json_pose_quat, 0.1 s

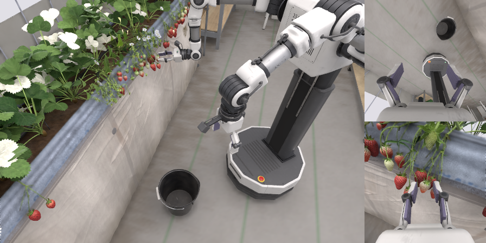R 578 -571 936, 85 -49 -17, -44 -86 26, 37. L 680 247 1121, 0 0 -100, 0 -100 0, 96. Camera 1018 608 1752, -30 -59 -75, -89 45 0
{"right": {"position": [0.578, -0.571, 0.936], "rotation": [0.247, 0.757, -0.099, 0.597], "gripper": 0.037}, "left": {"position": [0.680, 0.247, 1.121], "rotation": [0.001, -1.000, 0.000, 0.001], "gripper": 0.096}}

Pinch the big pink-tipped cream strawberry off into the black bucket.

{"right": {"position": [0.588, -0.577, 0.934], "rotation": [0.246, 0.758, -0.099, 0.596]}, "left": {"rotation": [0.000, -1.000, 0.000, 0.000]}}
